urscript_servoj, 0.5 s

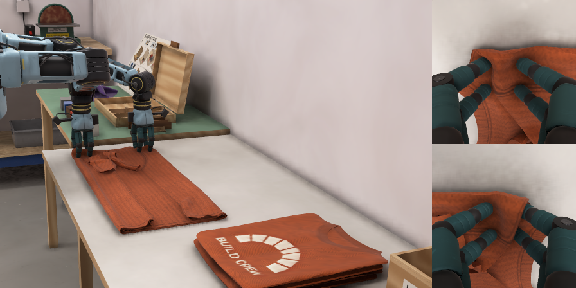R joints 88 -8 -110 84 91 -70 2, 358 114 16, 0 0 -100, 0 100 0, 22, tips 18 -20 130, 19 18 130, -19 18 130, -19 -17 129. L joints 83 20 -101 65 -90 74 -44, 561 115 17, 0 -1 -100, 0 -100 1, 27, tips 19 22 131, 19 -22 131, -19 -24 131, -19 21 130. Torso joints 667. Base. Camera 18 -1764 599, 38 88 -28, 92 -39 3
servoj([1.5446, -0.1353, -1.9174, 1.4618, 1.5806, -1.2297, 0.0336]) # right
rq_move(205) # right
set_thumb([0.018, -0.020, 0.130]) # right
set_index([0.019, 0.018, 0.130]) # right
set_middle([-0.019, 0.018, 0.130]) # right
set_ring([-0.019, -0.017, 0.129]) # right
servoj([1.4472, 0.3551, -1.7664, 1.1382, -1.5762, 1.2986, -0.7754]) # left
rq_move(192) # left
set_thumb([0.019, 0.022, 0.131]) # left
set_index([0.019, -0.022, 0.131]) # left
set_middle([-0.019, -0.024, 0.131]) # left
set_ring([-0.019, 0.021, 0.130]) # left
set_torso([0.667])
set_base([0.000, 0.000, 0.0000])

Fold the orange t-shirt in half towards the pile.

servoj([1.5376, -0.1340, -1.9228, 1.4606, 1.5741, -1.2184, 0.0338]) # right
rq_move(255) # right
set_thumb([0.018, -0.012, 0.128]) # right
set_index([0.019, 0.007, 0.127]) # right
set_middle([-0.019, 0.007, 0.127]) # right
set_ring([-0.019, -0.006, 0.126]) # right
servoj([1.4419, 0.3477, -1.7708, 1.1288, -1.5785, 1.2981, -0.7814]) # left
rq_move(255) # left
set_thumb([0.019, 0.001, 0.123]) # left
set_index([0.019, 0.008, 0.118]) # left
set_middle([-0.019, 0.008, 0.119]) # left
set_ring([-0.019, -0.008, 0.119]) # left
set_base([0.000, 0.000, -0.0007])
